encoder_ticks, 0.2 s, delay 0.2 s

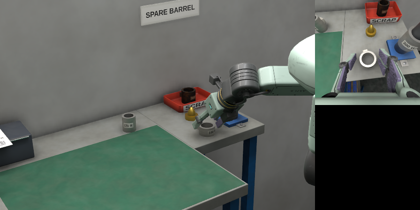R joints 73 96 -79 136 -119 78 72, 723 -37 40, 68 -5 -73, -8 -100 -1, 60. Torso joints 550. Base. Camera -351 740 668, 80 -46 -40, -51 -86 -3
2875,3137,1147,3591,695,2933,2866,60,550,0,0,2048

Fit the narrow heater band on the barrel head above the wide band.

2872,3128,1129,3588,675,2926,2868,60,550,0,0,2048
